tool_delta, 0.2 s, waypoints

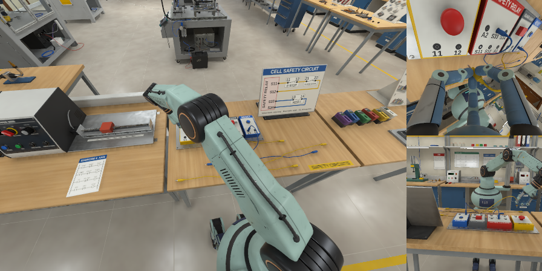R -64 576 465, 58 81 -9, 80 -59 -13, 8, tips 0 -11 142, 12 3 143, -12 3 144. Base. Camera 715, 0 81 58, 100 0 0

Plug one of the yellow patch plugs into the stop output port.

R505468532490505495492t500500501i492499497m508500496 B500500500
